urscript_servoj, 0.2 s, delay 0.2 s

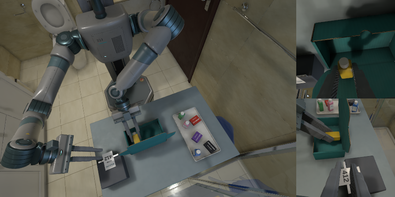R joints 77 34 -38 72 -87 96 -39, 751 -215 171, 18 65 -74, 96 -27 0, 20. L joints 123 2 -126 99 -110 57 -72, 722 -49 92, 69 0 -72, -1 100 -1, 29. Torso joints 572. Base. Camera 903 -8 797, -46 12 -88, 35 93 -6
servoj([1.3414, 0.5994, -0.6697, 1.2648, -1.5198, 1.6739, -0.6808]) # right
rq_move(215) # right
servoj([2.1463, 0.0358, -2.1983, 1.7351, -1.9226, 0.9947, -1.2530]) # left
rq_move(196) # left
set_torso([0.572])
set_base([0.000, 0.000, 0.0000])

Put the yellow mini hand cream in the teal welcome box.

servoj([2.1366, 0.0140, -2.1944, 1.7133, -1.9208, 0.9954, -1.2689]) # left
rq_move(201) # left
set_base([0.000, 0.000, 0.0002])
